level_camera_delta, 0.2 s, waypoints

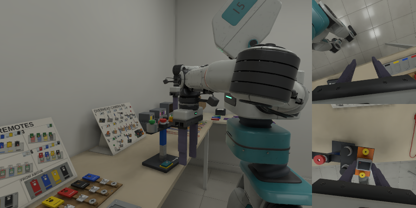R 132 194 1057, 0 100 1, 59 -1 81, 57. L 107 252 590, 0 100 0, -59 0 -81, 63. Base. Camera 429, 0 12 99, 100 0 0

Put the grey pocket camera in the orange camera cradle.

R500505500499499500490 L500501500500500501500 B500500500
